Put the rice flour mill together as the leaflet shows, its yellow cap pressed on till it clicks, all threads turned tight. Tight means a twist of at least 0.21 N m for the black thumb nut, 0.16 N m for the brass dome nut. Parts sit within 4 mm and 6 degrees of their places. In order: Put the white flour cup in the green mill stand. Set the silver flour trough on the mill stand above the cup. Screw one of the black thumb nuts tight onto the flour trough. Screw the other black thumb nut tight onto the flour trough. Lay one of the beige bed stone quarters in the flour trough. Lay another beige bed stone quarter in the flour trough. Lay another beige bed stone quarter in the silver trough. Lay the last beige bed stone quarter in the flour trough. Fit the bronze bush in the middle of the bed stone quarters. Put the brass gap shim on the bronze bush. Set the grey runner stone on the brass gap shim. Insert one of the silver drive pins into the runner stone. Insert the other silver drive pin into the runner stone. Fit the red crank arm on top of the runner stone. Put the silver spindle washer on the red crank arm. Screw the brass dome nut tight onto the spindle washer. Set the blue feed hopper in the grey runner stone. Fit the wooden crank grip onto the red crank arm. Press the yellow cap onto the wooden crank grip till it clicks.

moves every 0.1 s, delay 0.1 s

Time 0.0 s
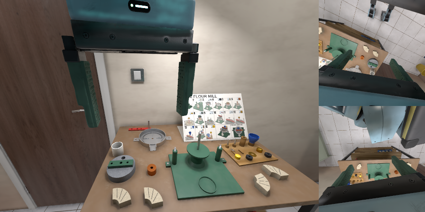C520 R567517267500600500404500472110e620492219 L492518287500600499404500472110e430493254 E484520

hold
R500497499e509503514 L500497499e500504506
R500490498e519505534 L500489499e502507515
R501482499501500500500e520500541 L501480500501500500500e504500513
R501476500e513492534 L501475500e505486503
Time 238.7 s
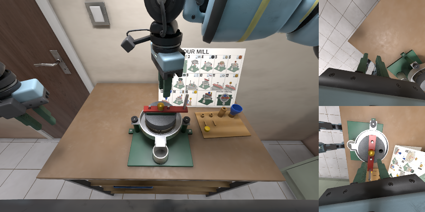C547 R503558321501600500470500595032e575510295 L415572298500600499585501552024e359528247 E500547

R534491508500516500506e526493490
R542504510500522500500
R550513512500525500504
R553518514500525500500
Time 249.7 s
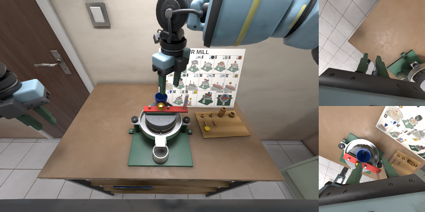C547 R510567332501600501574499567054e576511295 L415573298500600499585501552024e359528247 E500547

R554522509499509500500
R554521509500508500500
R554522508500509499495
R554522508500509499500
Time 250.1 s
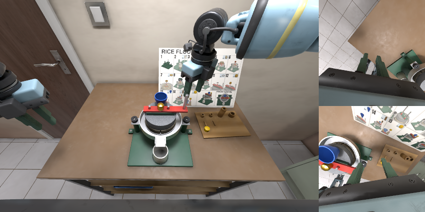C547 R533575336501600500582499557049e594515291 L415573298500600499585501552024e359528247 E500547

R554522509500509500500
R554521509501509500500e531512484
R554522508501509500496e528511484
R552521508500508500500e525512484
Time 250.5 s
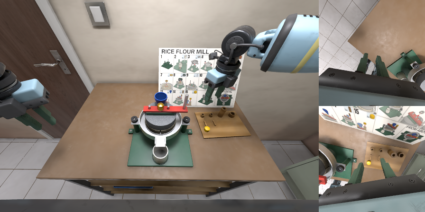C547 R557585340501600501589499545045e609521285 L415573298500600499585501552024e359528246 E500547

R549520508500508500500
R537519506500506499500
R523513505501504499500
R510511502
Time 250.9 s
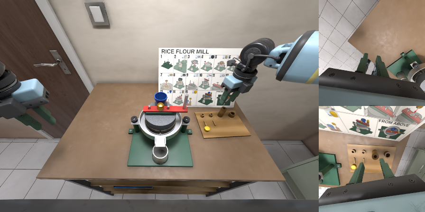C547 R575593343501600501594499535045e618526279 L415572298500600499585501552024e358528247 E500547

R503508500
R500504500500500500500
R500501500
hold
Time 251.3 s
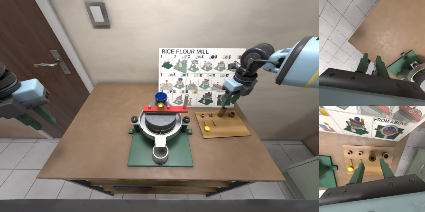C547 R577596343502600500594498535045e619528278 L415572298500600499585501552024e359528247 E500547

hold
hold
R500507500
R501515501
R502522501
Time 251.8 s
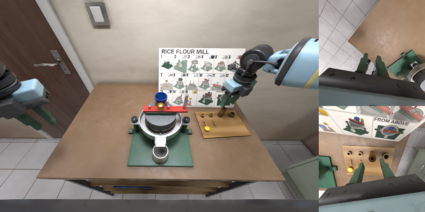C547 R577598343502600501594498535045e619529279 L415572298500600499585501552024e359528247 E500547

R501524501
R501521500
R501516500
R500510500
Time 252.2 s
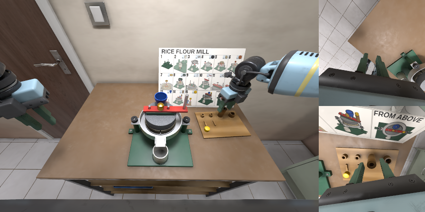C547 R578607343502600500594498535045e618533280 L415572298500600499585501552024e359528247 E500547

R500506500
hold
R500501500
hold
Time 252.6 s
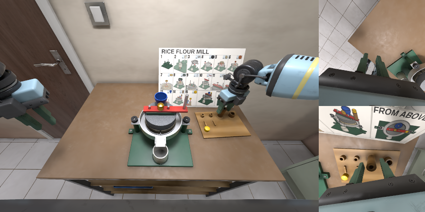C547 R578610343502600501594498535045e618534280 L415572298500600499585501552024e359528247 E500547

hold
R500500500500500501476
hold
R500500500
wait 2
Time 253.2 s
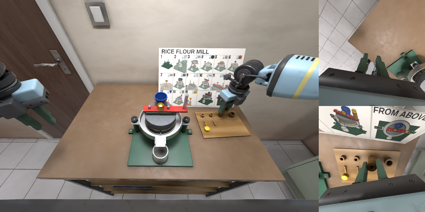C547 R578610343501600501594499535024e619534280 L415572298500600499585501552024e359528247 E500547

hold
R500500500500500500496
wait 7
R500491500e499493500
R499480499
R493470497500498500500
R486465494499497499500
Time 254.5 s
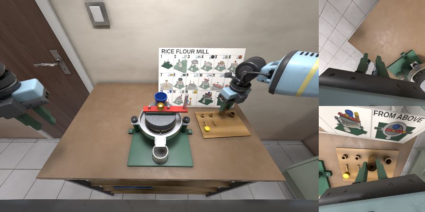C547 R577605343501600501594499535024e619532279 L415572298500600499585501552024e359528246 E500547

R475462490499494499500
R466461487500492500500
R462460484500492500500e489479503
R461460484500492500500e485475504
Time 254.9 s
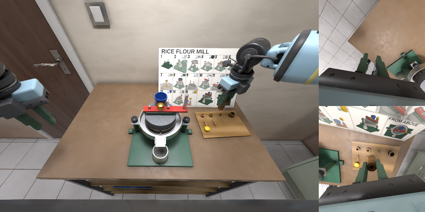C547 R567589339501600500591499542024e617525280 L415572298500600499585501552024e359528246 E500547

R460461484500491500500
R460461484499491500500
R461461484499491500500
R461460484500491500500
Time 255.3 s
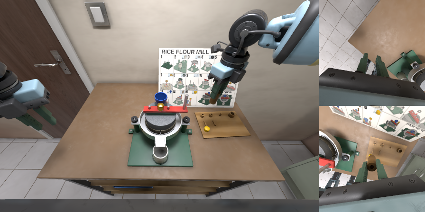C547 R550572332502600501585498553024e609515282 L415573298500600499585501552024e359528247 E500547

R462460484500492500500
R461460484500492500500
R462462484500492500500e472477502
R465465486500492500500e472479501
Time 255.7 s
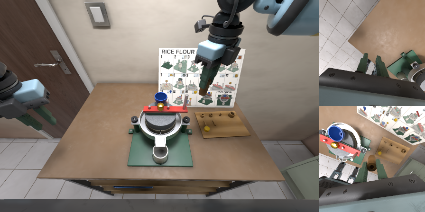C547 R533555325502600501577498564024e599506284 L415573298500600499585501552024e359528247 E500547

R472474489500493501500e478486501
R481486492499495501500
R491497496
R497504499500500500500
